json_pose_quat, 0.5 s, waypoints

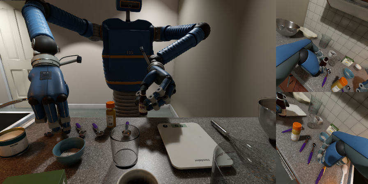R 852 -346 943, -1 0 -100, 97 24 -1, 9, tips 27 54 198, 42 96 201, 11 81 197, -18 69 90. L 847 -32 1017, 49 -67 -56, -81 -58 -3, 26, tips 27 -46 198, 42 -98 199, 11 -98 199, -18 -68 91. Camera 1339 -153 1214, -94 17 -30, 18 98 1
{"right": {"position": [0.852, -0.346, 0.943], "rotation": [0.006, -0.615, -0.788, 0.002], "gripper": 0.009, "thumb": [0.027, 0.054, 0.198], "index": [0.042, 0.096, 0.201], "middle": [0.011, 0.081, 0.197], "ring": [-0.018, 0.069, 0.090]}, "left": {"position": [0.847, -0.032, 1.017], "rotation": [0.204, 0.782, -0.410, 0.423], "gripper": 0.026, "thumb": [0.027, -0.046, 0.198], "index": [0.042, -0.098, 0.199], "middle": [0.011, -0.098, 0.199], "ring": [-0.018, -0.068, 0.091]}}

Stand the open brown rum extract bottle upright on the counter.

{"right": {"position": [0.851, -0.346, 0.936], "rotation": [0.004, -0.615, -0.788, 0.002], "gripper": 0.000, "thumb": [0.029, 0.064, 0.195], "index": [0.040, 0.086, 0.198]}, "left": {"position": [0.847, -0.031, 1.015], "rotation": [0.204, 0.783, -0.408, 0.423], "gripper": 0.011, "thumb": [0.030, -0.079, 0.187], "index": [0.039, -0.082, 0.194], "middle": [0.009, -0.080, 0.190]}}
